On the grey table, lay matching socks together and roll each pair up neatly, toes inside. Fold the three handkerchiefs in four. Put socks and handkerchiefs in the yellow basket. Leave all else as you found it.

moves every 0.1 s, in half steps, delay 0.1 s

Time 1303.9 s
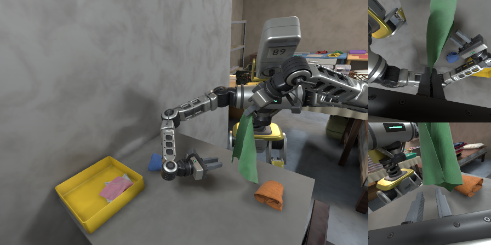C527 R528624397593517533534501406024e476594448 L552571398463579548421501438002e637556383

L498500500477494484500
L498500502478494482500
L500500502480494480500
L498500502480494480500
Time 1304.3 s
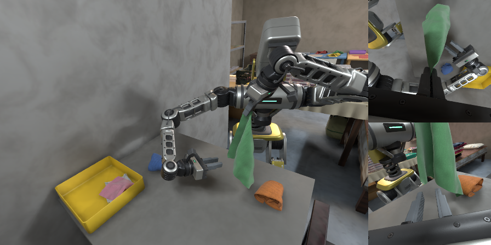C527 R528624397593517533534501406024e476594448 L552571398472590533424500435002e633548387

L498500500480494482500
L498500502480494482500
L498498502478494480500
L498500502478496480500e469468531
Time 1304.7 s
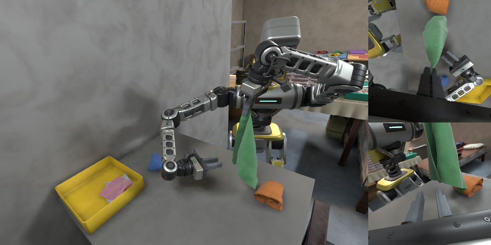C527 R528624397593517533534501406024e476594448 L551571398484597518427501432002e627542393

L498500502480496482500
L498500502480494482500
L498500504480494482500
L498500502483496484500
